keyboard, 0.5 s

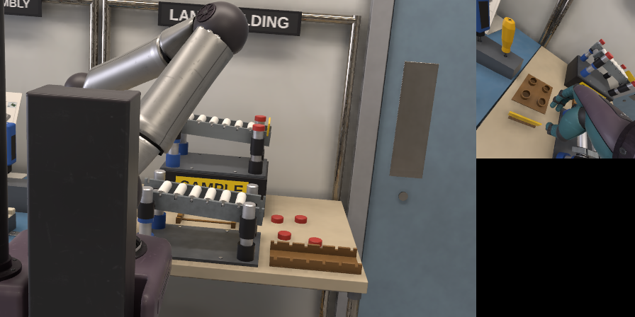R -309 392 1373, -2 100 -2, 19 2 98, 31, tips 15 24 124, 24 69 126, 7 69 126, -10 40 66, -21 39 59. Camera 1408, 2 23 97, 100 -7 0

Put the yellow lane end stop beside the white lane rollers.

> a18 f87 i1 q4 l1 x1
